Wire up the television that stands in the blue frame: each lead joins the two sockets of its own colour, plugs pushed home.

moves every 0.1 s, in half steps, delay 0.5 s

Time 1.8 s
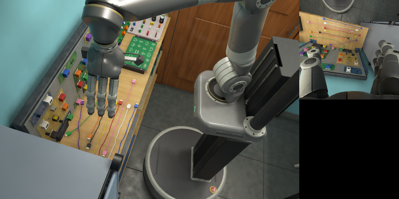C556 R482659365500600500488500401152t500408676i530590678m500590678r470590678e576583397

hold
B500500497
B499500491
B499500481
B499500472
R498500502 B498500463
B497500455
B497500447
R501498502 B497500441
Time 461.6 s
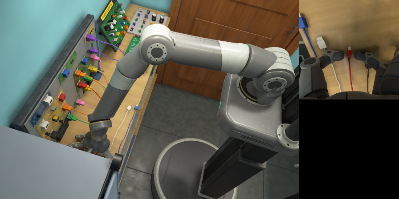C556 R466786356489598486411497546025t500475657i530625657m500523660r470625657e518633389

Rt500503501m500496501
Rt500503501m500496501
Rt500503501m500495500
Rt500499501m500499500
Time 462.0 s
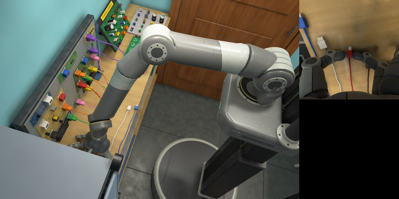C556 R466786356489598486411497546016t500478657i530625657m500518659r470625657e518633389

Rt500500499i500498501m500498499r500499501
Rt500502499i500493506m500495497r500495504
R503504501t500503499i500493506m500494497r500491508
R503500501i500492506
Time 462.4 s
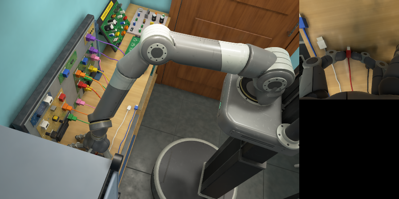C556 R466786356489598486411497546010t500481657i530625657m500514660r470625657e518633389

R504494499t500504499i500492506m500494497r500492506
R506486498i500492506m500493497r500492506
R509480495t500503499i500492505m500494498r500492506
R514474493t500502500i500492505m500497499r500492505
R516474492t500501500i500493504r500492505
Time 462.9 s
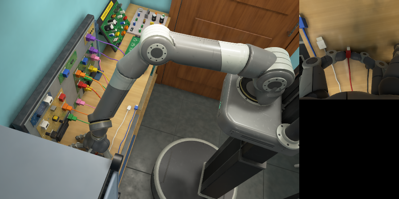C556 R466786356489598486411497546008t500481656i530620661m500512659r470622659e518633389

R516476492r500495503
R512482493i500499500r500496502
Ri500501499r500499501
R503500501
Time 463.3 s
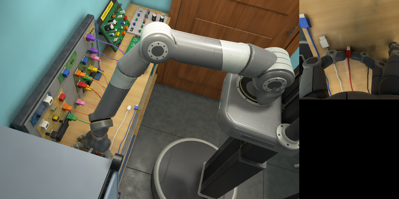C556 R467784356489598486411496546007t500481657i530610668m500512659r470614666e519630388

Ri500503499r500501499
hold
R500492500500502500500
R499476498500504500500
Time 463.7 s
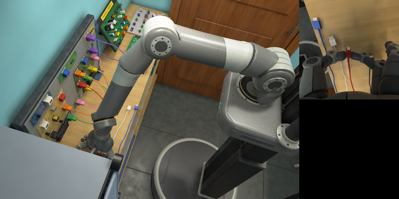C556 R470779354489598486411496546008t500481657i530604672m500512660r470607670e520624387

R497456497497510503500
R492434496494518507500
R490416497490524508500
R487406494489528510500t500502499m500496498
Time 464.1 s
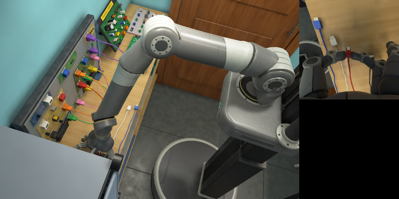C556 R471778354489598486411497546008t500481657i530607670m500512660r470606671e520624387

R487406494490530512500t500503499i500498501r500498501
R487408494490530514500i500497502m500495498r500495503
R484408497489528517500t500504499i500495503m500494497r500493504
R484410502490528519500i500495503m500493496r500493504
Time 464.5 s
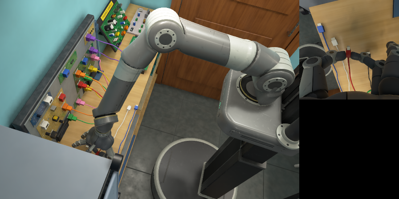C556 R470769353485598485416496553008t500481657i530607670m500512660r470606670e522615387

R485406505492532518500t500504498i500496502r500493503
R484402510492536520500t500505498i500497502m500492496r500495502
R482398515493540522500i500497501
R484398525493544522500e571438425
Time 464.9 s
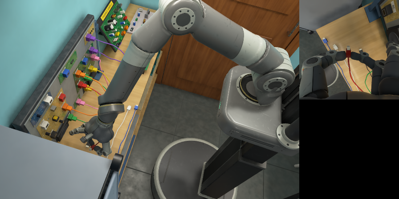C556 R466748352472594482431493572008t500481657i530606671m500512660r470605671e530596385

R484404538495546521500
R486418548497546520500i500497501r500499501
R487430558496548518500i500496502
R490448576495552515500
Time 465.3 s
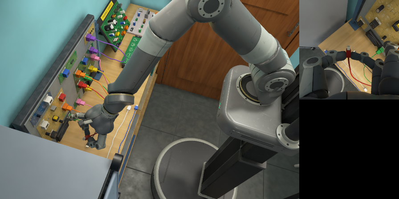C556 R462726353454587484452490587007t500482657i530601674m500512660r470596675e541580378

R491466593496556512500
R488490600496554512500
R483508598496550512500
R474522591498544511500
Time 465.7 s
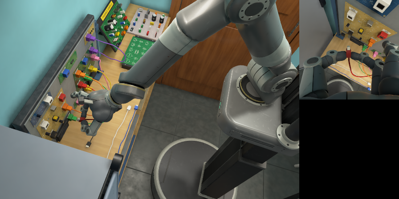C556 R459705362437578499486490599007t500482657i530598675m500512660r470596675e556568363

R465522573502536510500
R462518548502522506500
R466510523501512504500
R480506514t500503499m500493497
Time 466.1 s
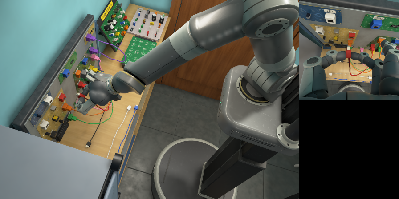C556 R457696378434572519522495597007t500482657i530595676m500512660r470595676e561568352

Rm500494497
R500500500t500501500i500503498m500496499r500503499
Ri500507496m500496498r500507497
Rt500502499i500509495r500508496
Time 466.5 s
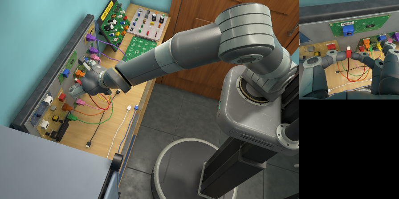C556 R449700397437568538552500586007t500482657i530595677m500512660r470595676e553579343

Ri500508496r500507496
Ri500506497r500506497
R501500502
hold
